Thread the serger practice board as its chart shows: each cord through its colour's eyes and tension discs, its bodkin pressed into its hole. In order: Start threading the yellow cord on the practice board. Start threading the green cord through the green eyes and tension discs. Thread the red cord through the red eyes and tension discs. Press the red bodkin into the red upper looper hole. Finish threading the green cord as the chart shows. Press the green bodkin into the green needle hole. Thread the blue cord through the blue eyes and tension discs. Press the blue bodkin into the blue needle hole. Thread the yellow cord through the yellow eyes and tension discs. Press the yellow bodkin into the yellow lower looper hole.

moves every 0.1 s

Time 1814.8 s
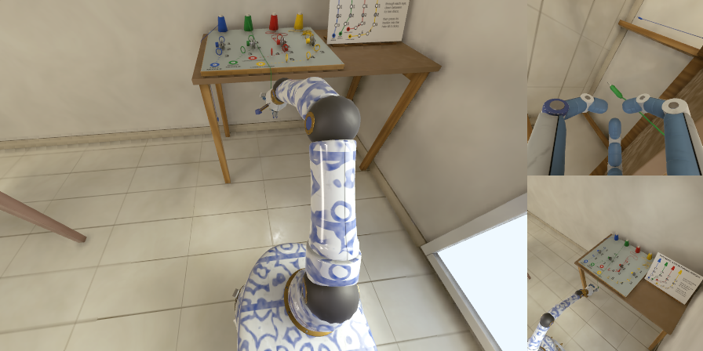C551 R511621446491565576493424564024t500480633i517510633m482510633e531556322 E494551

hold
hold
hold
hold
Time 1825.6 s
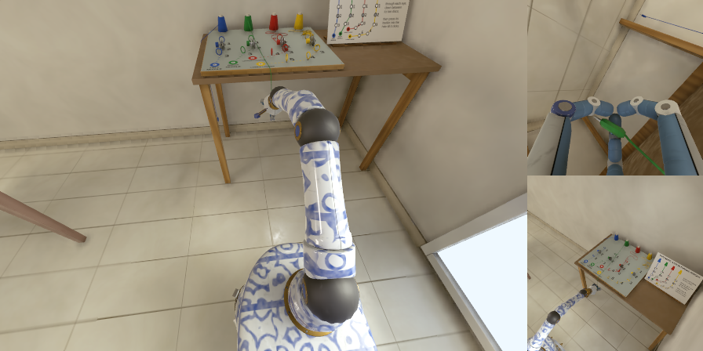C551 R509633457491565576493424564007t500488633i510506632m490505632e529569333 E494551

hold
hold
hold
hold
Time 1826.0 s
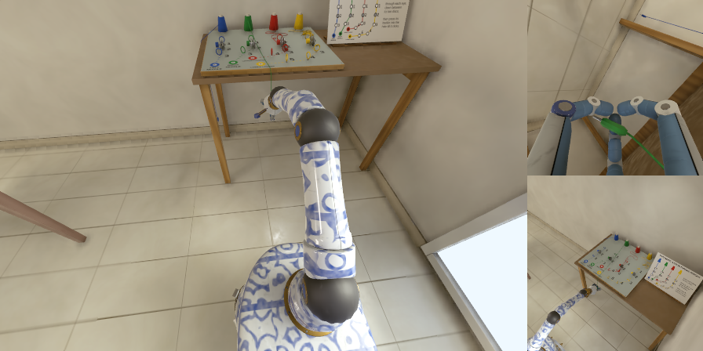C551 R509633457491565576493424564008t500488633i511506633m490505633e529569333 E494551

hold
hold
hold
hold
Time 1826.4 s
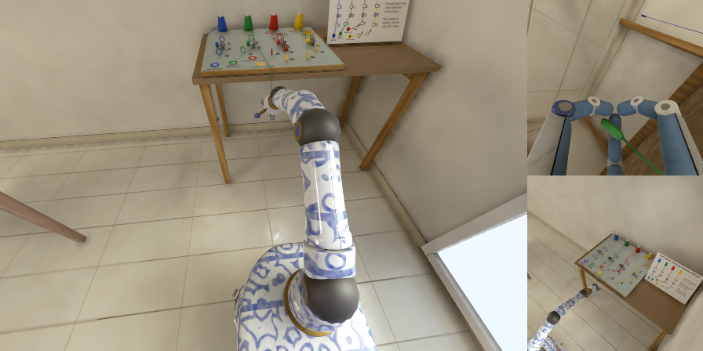C551 R509633457491565576493424564008t500488633i511506633m490505633e529569333 E494551

hold
hold
hold
hold
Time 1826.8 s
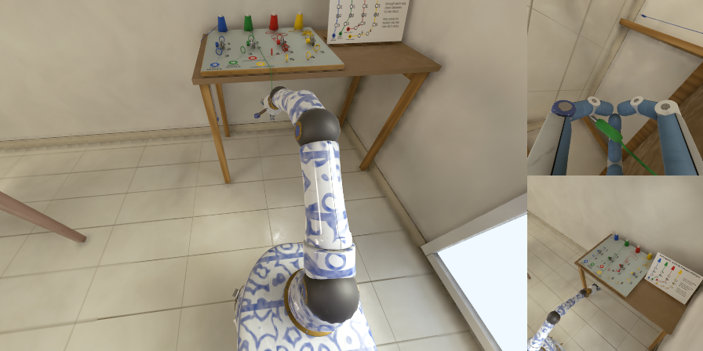C551 R509633457491565576493424564008t500488633i511506633m490505633e529569333 E494551

hold
Rt500495500i504502500m496503500
Rt500489500i509505500m491506500
Rt500484500i513508500m486508500
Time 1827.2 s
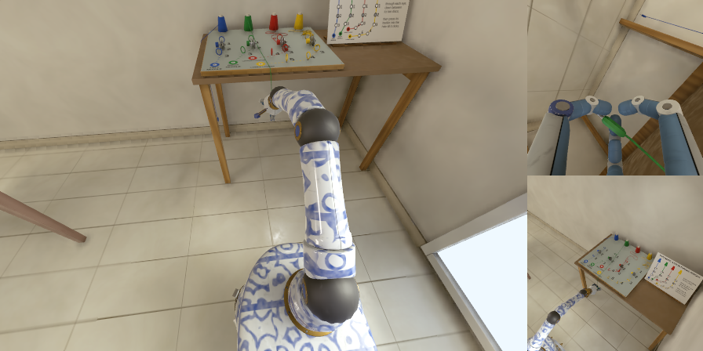C551 R509633457491565576493424564016t500484633i514508633m487508633e529569333 E494551

Rt500483501i516509502m484509502
Rt500485506i517510509m483510509
Rt500485512i517510513m484510513
Rt500488511i512507511m488507511
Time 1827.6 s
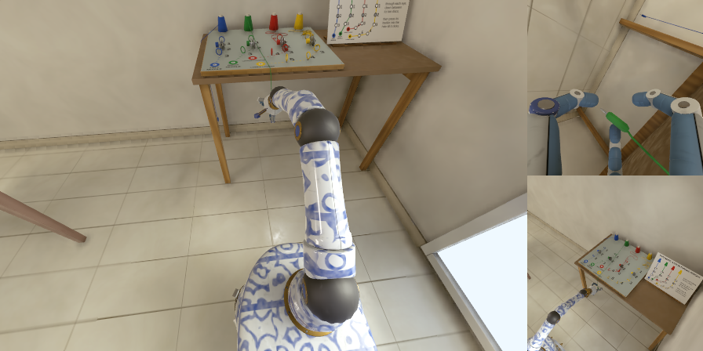C551 R509633457491565576493424564059t500464639i533519641m467519641e529569333 E494551

hold
hold
hold
Rt500498500
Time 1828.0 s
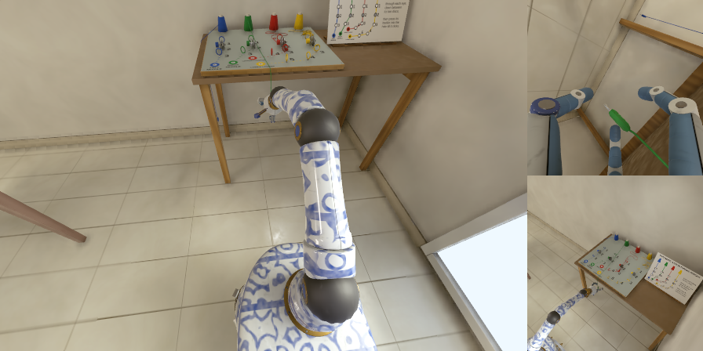C551 R509633457491565576493424564074t500456646i539523647m461523646e529569333 E494551

hold
hold
hold
R500500498
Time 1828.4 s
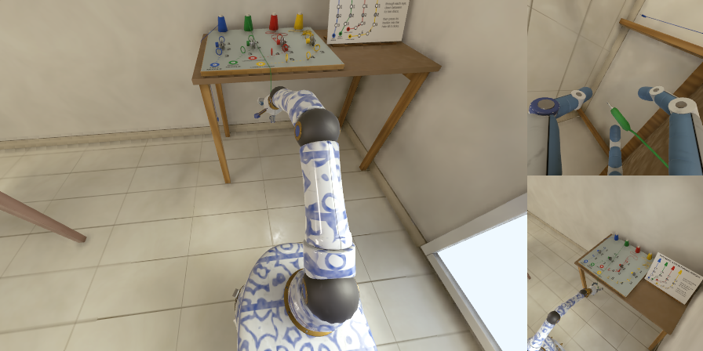C551 R509633457491565576493424564075t500455646i539523647m461523646e529569333 E494551

R501499496
R501498494
R501498493
R501499495
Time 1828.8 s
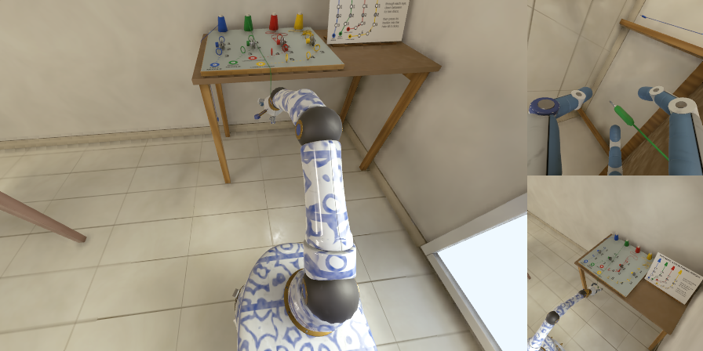C551 R510632454491564576493423564075t500455646i539523647m461523646e529567331 E494551

R501500498
hold
hold
hold
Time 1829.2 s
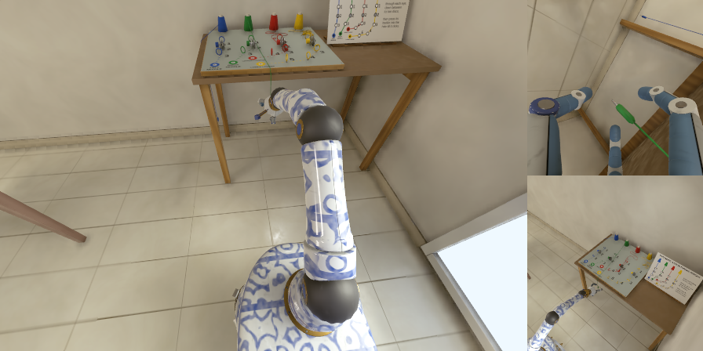C551 R510632454491564576493424564075t500455646i539523647m461523646e529566330 E494551

hold
hold
hold
hold
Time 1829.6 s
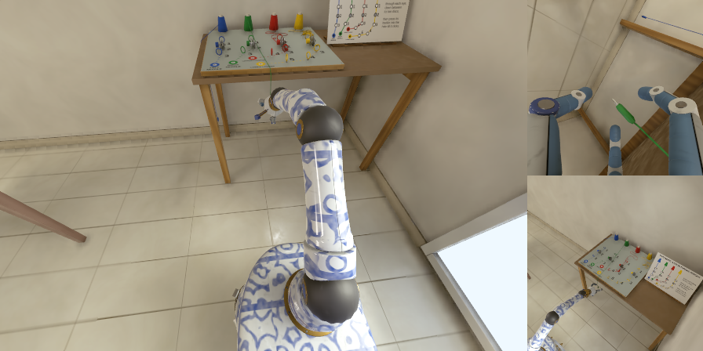C551 R510632454491565576493424564075t500455646i539523647m461523646e529566330 E494551

hold
hold
hold
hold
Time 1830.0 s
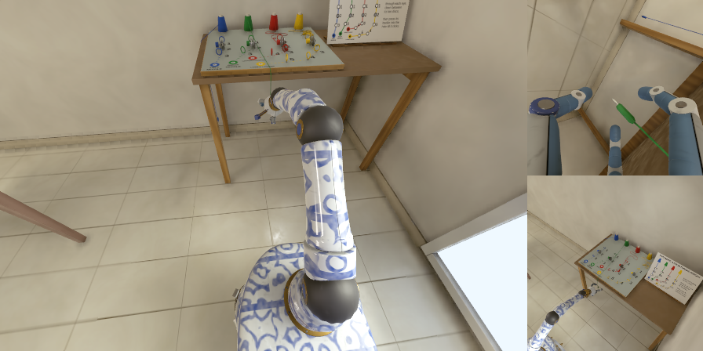C551 R510632454491565576493424564075t500455646i539523647m461523646e529566330 E494551

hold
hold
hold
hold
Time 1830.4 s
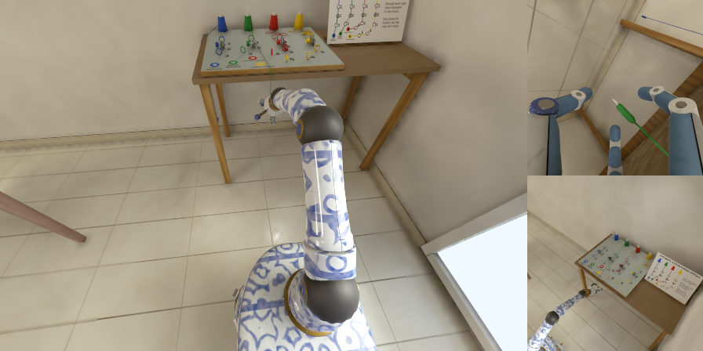C551 R510632454491565576493424564075t500455646i539523647m461523646e529566330 E494551

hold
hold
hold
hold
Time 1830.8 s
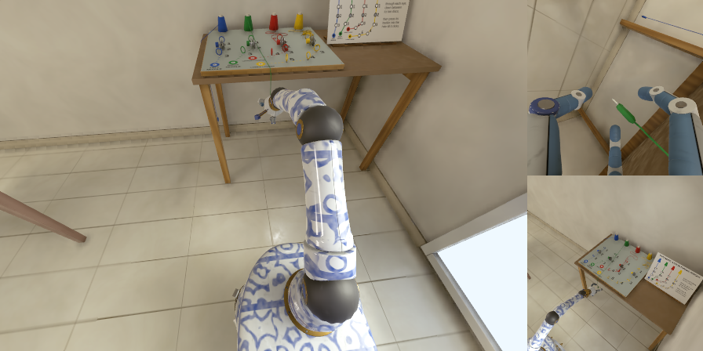C551 R510632454491565576493424564075t500455646i539523647m461523646e529566330 E494551

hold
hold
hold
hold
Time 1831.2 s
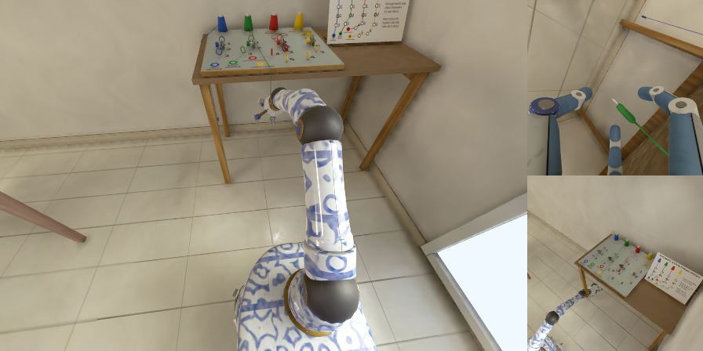C551 R510632454491565576493424564075t500455646i539523647m461523646e529566330 E494551

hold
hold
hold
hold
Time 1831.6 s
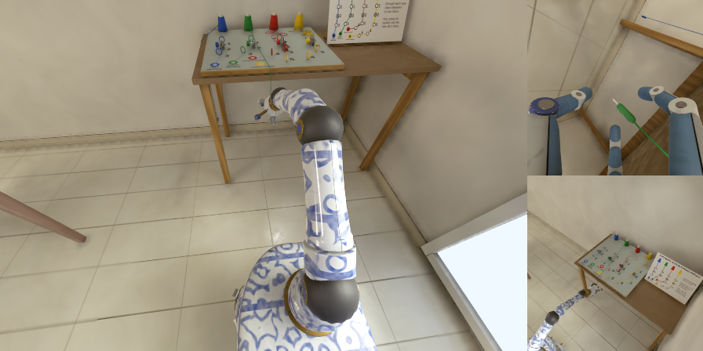C551 R510632454491565576493424564075t500455646i539523647m461523646e529566330 E494551

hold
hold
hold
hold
